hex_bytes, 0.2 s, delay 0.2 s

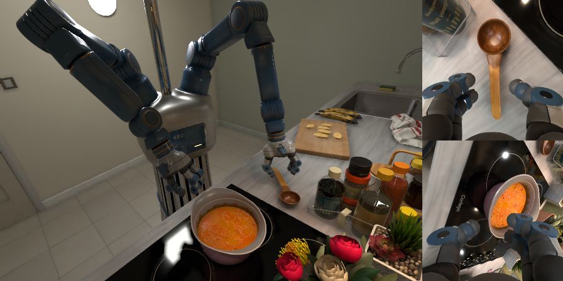R -100 402 482, 44 86 -26, 81 -51 -28, 38, tips 0 -31 115, 15 30 117, -15 30 117. L 219 473 633, 15 96 -23, -99 15 -5, 48, tips 0 36 115, 15 -35 117, -15 -35 117. Camera 547, -4 47 88, 100 8 0

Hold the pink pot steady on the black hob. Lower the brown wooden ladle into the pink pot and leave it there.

8048018C9800800800C3A8008188008007DC8018007DC8017FB8038A576173C7FFAC08007E8800800816800800816800
